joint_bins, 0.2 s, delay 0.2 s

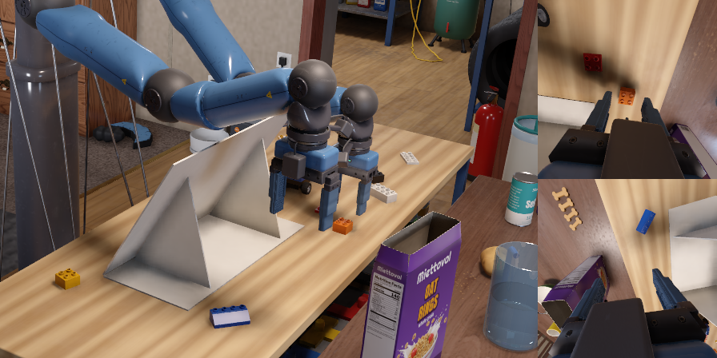R joints 11 68 47 0 -114 86, 724 -339 1061, 1 0 -100, -99 12 -1, 86. L joints -17 48 61 0 -109 103, 660 39 918, 0 0 -100, 100 -6 0, 54. Torso joints 624. Base. Camera 1262 -1551 1687, -41 82 -39, 88 47 7

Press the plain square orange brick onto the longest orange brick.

128 128 128 128 128 128 232 126 126 122 128 136 130 146 128 128 128 128
